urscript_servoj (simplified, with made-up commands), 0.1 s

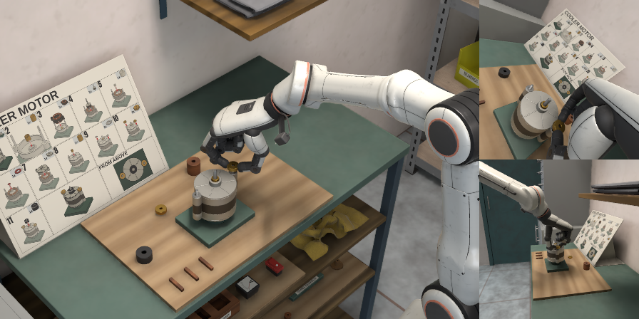R joints 17 9 109 29 42 -77, 641 -68 132, 4 0 -100, 93 36 4, 7, tips 24 47 154, 25 87 156, 9 64 89, -15 61 80, -31 60 72. Torso joints 411. Camera -165 944 1325, 46 -59 -67, -78 -63 2
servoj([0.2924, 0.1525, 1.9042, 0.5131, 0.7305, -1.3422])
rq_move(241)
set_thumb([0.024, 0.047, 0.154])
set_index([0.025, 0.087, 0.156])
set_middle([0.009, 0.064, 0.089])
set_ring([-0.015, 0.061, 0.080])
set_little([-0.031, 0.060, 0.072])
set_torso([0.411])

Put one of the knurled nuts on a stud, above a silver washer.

servoj([0.2524, 0.1111, 1.9564, 0.4299, 0.5930, -1.0470])
rq_move(255)
set_thumb([0.025, 0.052, 0.151])
set_index([0.026, 0.081, 0.154])
set_little([-0.030, 0.059, 0.073])
